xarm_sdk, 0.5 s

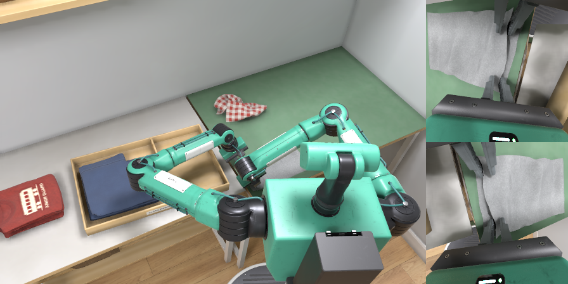R 423 116 802, 34 -30 -89, 37 -83 42, 14. L 524 165 802, 0 -44 -90, -37 83 -41, 14. Base. Camera -506 367 2166, 64 -4 -76, -4 -100 3
right.set_servo_cartesian([422.8, 116.4, 802.1, 154.8, -9.5, 28.8])
right.set_gripper_position(111)
left.set_servo_cartesian([523.6, 165.1, 802.4, -155.5, -9.6, -160.3])
left.set_gripper_position(106)
base.move(0.0, 0.0, 0.0)

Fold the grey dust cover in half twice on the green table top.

right.set_servo_cartesian([412.5, 138.7, 810.6, 154.8, -9.6, 28.7])
left.set_servo_cartesian([514.4, 185.1, 814.1, -155.4, -9.5, -160.3])
